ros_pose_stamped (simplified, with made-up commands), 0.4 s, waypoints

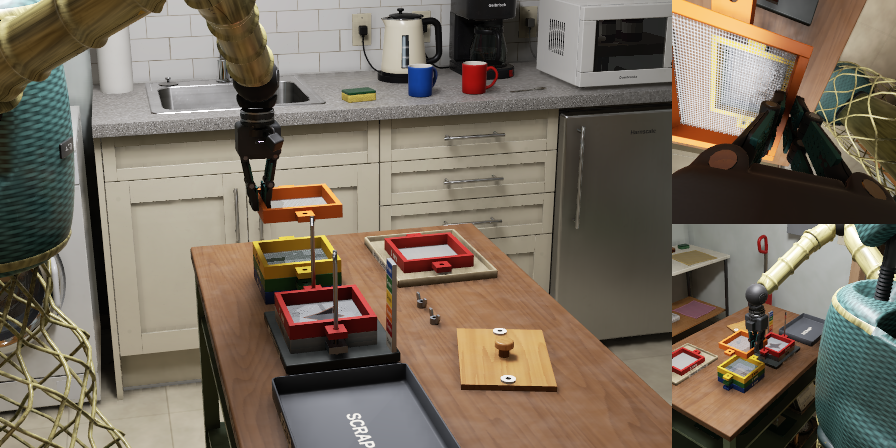R 536 91 195, -1 -1 -100, -94 -33 1, 10. Base. Camera 901 -1757 771, -11 94 -32, 99 11 -2
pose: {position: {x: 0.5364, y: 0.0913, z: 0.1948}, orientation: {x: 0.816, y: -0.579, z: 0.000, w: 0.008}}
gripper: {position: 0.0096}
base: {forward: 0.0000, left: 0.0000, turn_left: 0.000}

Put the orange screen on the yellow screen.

pose: {position: {x: 0.5315, y: 0.1054, z: 0.1123}, orientation: {x: 0.819, y: -0.574, z: -0.001, w: 0.000}}
gripper: {position: 0.0000}
base: {forward: 0.0008, left: 0.0000, turn_left: 0.000}
